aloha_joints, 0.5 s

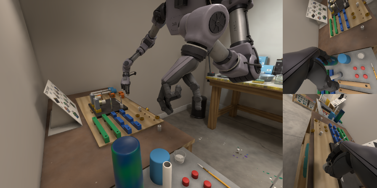R joints -36 58 96 98 -40 -80, 234 -463 97, 0 0 -100, 57 82 0, 11, tips 15 35 124, 22 61 125, 5 61 125, -11 40 61, -27 38 56. L joints 9 20 119 31 -103 -49, 449 343 298, 4 37 -93, -52 80 30, 65, tips 15 -7 125, 24 -86 125, 5 -87 125, -11 -40 66, -27 -37 60. Torso joints 796. Base. Camera 732 585 466, -49 -81 -32, -85 53 -5
[0.149, 0.354, 2.070, 0.543, -1.794, -0.857, 0.67, 0.015, -0.007, 0.125, 0.024, -0.086, 0.125, 0.005, -0.087, 0.125, -0.011, -0.040, 0.066, -0.027, -0.037, 0.060, -0.636, 1.006, 1.682, 1.719, -0.701, -1.392, 0.12, 0.015, 0.035, 0.124, 0.022, 0.061, 0.125, 0.005, 0.061, 0.125, -0.011, 0.040, 0.061, -0.027, 0.038, 0.056, 0.796, 0.000, 0.000, 0.000]

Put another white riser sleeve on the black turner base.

[0.150, 0.354, 2.071, 0.542, -1.795, -0.857, 0.67, 0.015, -0.007, 0.124, 0.024, -0.086, 0.126, 0.005, -0.088, 0.125, -0.011, -0.040, 0.065, -0.027, -0.037, 0.060, -0.641, 1.250, 1.689, 1.873, -0.505, -1.088, 0.01, 0.018, 0.060, 0.113, 0.021, 0.047, 0.120, 0.005, 0.047, 0.119, -0.011, 0.042, 0.057, -0.027, 0.039, 0.053, 0.796, 0.000, 0.000, 0.000]
